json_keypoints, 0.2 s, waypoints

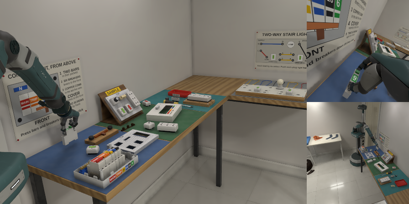R -14 703 86, -31 12 -94, 35 94 0, 24, tips 15 19 124, 16 72 125, 6 44 66. Base. Camera 612 -417 586, -18 93 -31, 98 17 -6
{"arm": {"points": [24.2, 689.0, 199.3, -21.4, 682.7, 86.2, -5.9, 724.2, 86.3], "thumb": [14.9, 18.8, 124.4], "index": [15.5, 72.4, 125.1], "middle": [6.1, 43.9, 65.5]}, "base": [0.0, 0.0, 0.000]}

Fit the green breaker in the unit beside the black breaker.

{"arm": {"points": [33.8, 684.9, 251.6, -10.2, 687.5, 139.0, 0.9, 715.1, 139.2], "thumb": [17.2, 46.8, 117.2], "index": [18.3, 45.7, 117.0], "middle": [6.0, 43.9, 63.6]}}
